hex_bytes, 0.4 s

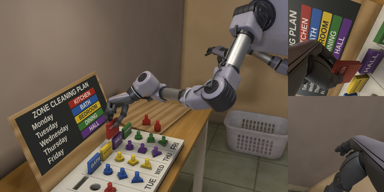R 431 534 1877, -8 74 67, -60 -57 56, 96, tips 15 -12 123, 26 105 124, 5 106 125, -16 106 122, -40 102 103. L -126 594 1147, -30 82 -49, 85 -1 -53, 8, tips 15 -34 124, 21 -57 125, 5 -56 125, -12 -43 55, -28 -40 51. Base. Camera 745, 0 38 92, 100 0 0

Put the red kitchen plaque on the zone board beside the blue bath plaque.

80080080080080080000080080080080080080080080080080080080080080080040E8D7ACA77380173FFFF800800800800800800800800800800800800800800800800800800
